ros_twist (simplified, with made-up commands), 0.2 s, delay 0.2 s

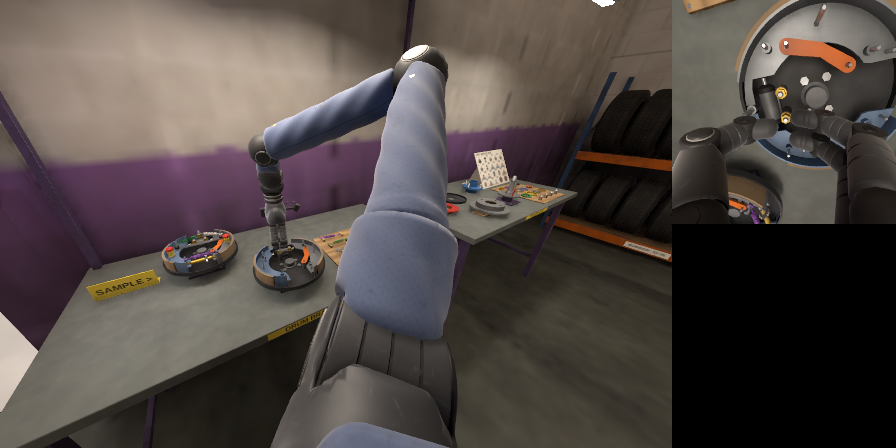R 457 -746 126, 3 -7 -100, -50 87 -7, 14, tips 0 -19 158, 15 17 160, -15 18 161. Base. Head -76 27. Camera 75 -98 577, 22 -86 -46, -97 -24 0

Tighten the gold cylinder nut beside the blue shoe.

twist: {linear: {x: -0.001, y: -0.002, z: -0.020}, angular: {x: 0.00, y: 0.03, z: 0.04}}
gripper: {position: 0.014}
thumb: {thumb_x: 0.000, thumb_y: 0.000, thumb_z: 0.000}
index: {index_x: 0.000, index_y: 0.000, index_z: 0.000}
middle: {middle_x: 0.000, middle_y: 0.000, middle_z: 0.000}
cmd_vel: {linear: {x: 0.000, y: 0.000}, angular: {z: 0.00}}
head: {pan: 0.00, tilt: 0.00}
